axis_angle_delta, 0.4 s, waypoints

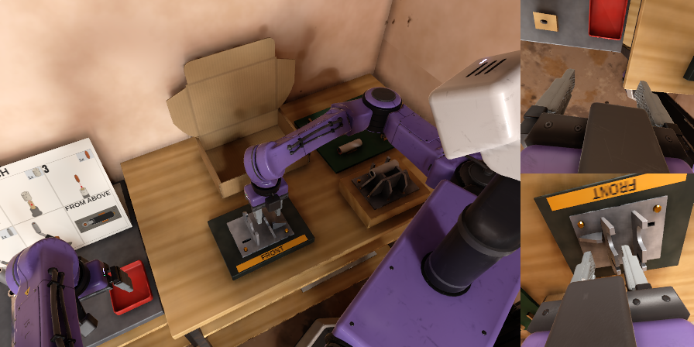R 430 -25 86, 0 0 -100, 38 92 0, 43. L 523 373 165, 10 -10 -99, -42 -90 5, 94. Base. Camera 104 313 860, 44 -43 -79, -74 -67 -4

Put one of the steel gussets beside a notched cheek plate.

right position: 0.0 0.0 -0.4; gripper: 2.1
left position: 0.0 -0.1 0.0; rotation: 0.37 -0.40 0.84 0.5
base: 0.0 0.0 0.0
